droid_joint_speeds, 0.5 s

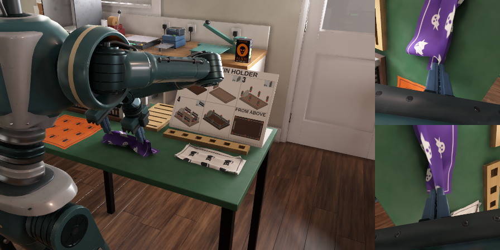R joints 81 27 -114 113 52 -70 9, 405 -77 70, 31 0 -95, 95 -1 31, 2. L joints 79 28 -111 113 50 -73 7, 407 77 70, 32 1 -95, -95 -1 -32, 1. Torso joints 459. Base. Camera -513 -686 634, 82 38 -42, 43 -90 2

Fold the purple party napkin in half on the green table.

[-0.11, -0.02, -0.10, 0.15, -0.38, -0.12, 0.27, 1.00, -0.12, -0.02, -0.11, 0.15, -0.39, -0.11, 0.27, 1.00, 0.000, 0.000, 0.000, 0.000]
